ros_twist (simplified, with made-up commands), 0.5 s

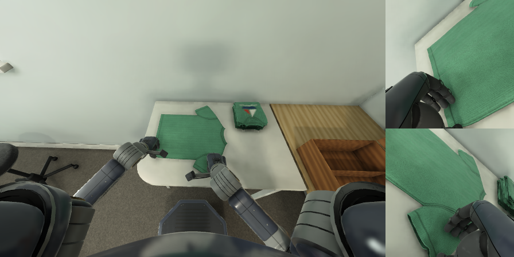R 307 -80 827, 0 0 -100, 100 -3 0, 34, tips 15 22 125, 21 71 125, 4 72 125, -13 72 122, -27 74 109. L 392 187 825, 0 0 -100, -100 3 0, 34, tips 14 -22 124, 21 -71 125, 4 -71 125, -12 -72 122, -28 -74 109. Base. Head 0 54. Camera 105 1 1420, 59 0 -81, 0 -100 0

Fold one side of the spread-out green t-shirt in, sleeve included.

right_twist: {linear: {x: -0.016, y: 0.000, z: -0.004}, angular: {x: 0.00, y: -0.12, z: 0.00}}
right_gripper: {position: 0.034}
right_thumb: {thumb_x: 0.000, thumb_y: 0.000, thumb_z: 0.000}
right_index: {index_x: 0.000, index_y: 0.000, index_z: 0.000}
right_middle: {middle_x: 0.000, middle_y: 0.000, middle_z: 0.000}
right_ring: {ring_x: 0.000, ring_y: 0.000, ring_z: 0.000}
right_little: {little_x: 0.000, little_y: 0.000, little_z: 0.000}
left_twist: {linear: {x: -0.014, y: 0.000, z: -0.003}, angular: {x: 0.00, y: -0.15, z: 0.00}}
left_gripper: {position: 0.034}
left_thumb: {thumb_x: 0.000, thumb_y: 0.000, thumb_z: 0.000}
left_index: {index_x: 0.000, index_y: 0.000, index_z: 0.000}
left_middle: {middle_x: 0.000, middle_y: 0.000, middle_z: 0.000}
left_ring: {ring_x: 0.000, ring_y: 0.000, ring_z: 0.000}
left_little: {little_x: 0.000, little_y: 0.000, little_z: 0.000}
cmd_vel: {linear: {x: 0.000, y: 0.000}, angular: {z: 0.000}}
head: {pan: 0.00, tilt: 0.00}
